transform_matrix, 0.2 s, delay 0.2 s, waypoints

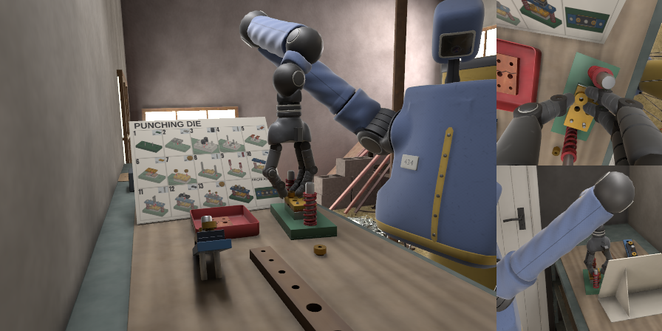R 565 -66 91, 0 0 -100, -100 4 0, 15, tips 0 -19 176, 15 19 179, -15 18 178. Camera 1019 637 281, -43 -89 -15, -90 44 -3
matrix: -0.041 -0.999 0.001 0.565 -0.999 0.041 0.002 -0.066 -0.002 -0.001 -1.000 0.091; gripper: 0.015; thumb: 0.000 -0.019 0.176; index: 0.015 0.019 0.179; middle: -0.015 0.018 0.178

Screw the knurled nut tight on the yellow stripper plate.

matrix: -0.646 -0.763 0.002 0.564 -0.763 0.646 0.005 -0.068 -0.005 0.002 -1.000 0.090; gripper: 0.000; thumb: 0.000 0.007 0.163; index: 0.015 -0.003 0.169; middle: -0.015 -0.003 0.169
